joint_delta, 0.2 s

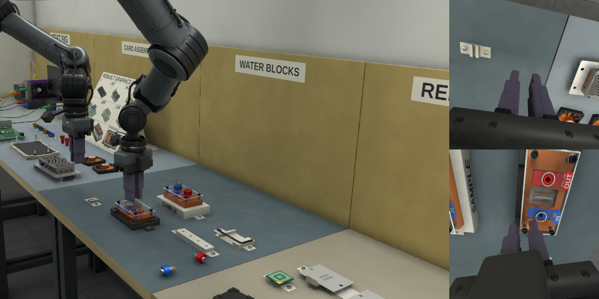R joints 44 0 -97 66 -62 -38 -137, 310 56 49, 0 0 -100, -96 -28 0, 17. L joints 17 59 -65 111 -57 -42 120, 251 285 103, 0 -1 -100, 0 100 -1, 18. Torso joints 645. Base. Camera -278 -1084 505, 59 76 -25, 79 -61 3

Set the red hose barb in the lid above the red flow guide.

R541486432505514552333483 B500500500
